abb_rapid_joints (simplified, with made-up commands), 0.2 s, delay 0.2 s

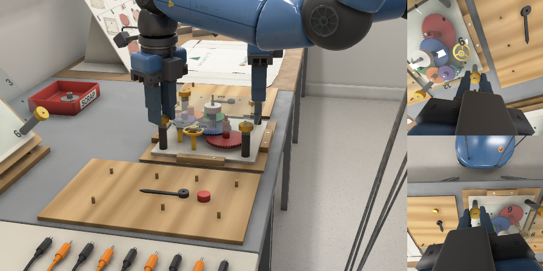R joints -22 -9 113 0 -103 -167, 353 -107 84, 0 0 -100, -16 99 0, 23. L joints -21 17 81 0 -98 168, 515 51 84, 0 0 -100, 55 84 0, 23. Torso joints 831. Base. Camera 231 913 440, 21 -89 -40, -97 -22 -1
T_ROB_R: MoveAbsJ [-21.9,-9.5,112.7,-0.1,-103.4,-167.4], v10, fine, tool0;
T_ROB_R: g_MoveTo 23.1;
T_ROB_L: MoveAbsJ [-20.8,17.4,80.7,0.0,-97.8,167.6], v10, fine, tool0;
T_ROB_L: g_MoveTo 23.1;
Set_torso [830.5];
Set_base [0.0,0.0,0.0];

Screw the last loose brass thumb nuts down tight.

T_ROB_R: MoveAbsJ [-21.7,-9.4,112.8,0.1,-103.5,-126.5], v10, fine, tool0;
T_ROB_R: g_MoveTo 0.0;
T_ROB_L: MoveAbsJ [-20.8,17.6,80.3,-0.1,-97.9,126.4], v10, fine, tool0;
T_ROB_L: g_MoveTo 0.0;
Set_base [0.1,0.0,0.0];
